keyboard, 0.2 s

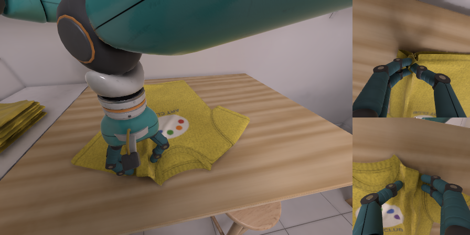R -78 249 142, -3 100 -1, -94 -3 -34, 38, tips 0 -26 144, 12 28 146, -12 29 146. L -200 223 531, -2 100 0, 94 2 34, 0, tips 0 6 142, 12 -6 144, -12 -6 144. Base. Head 35 40. Camera 266, 0 64 77, 100 0 0

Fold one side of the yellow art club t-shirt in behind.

R> x18 thumb 0 4 0 index 0 -3 0 middle 0 -3 0
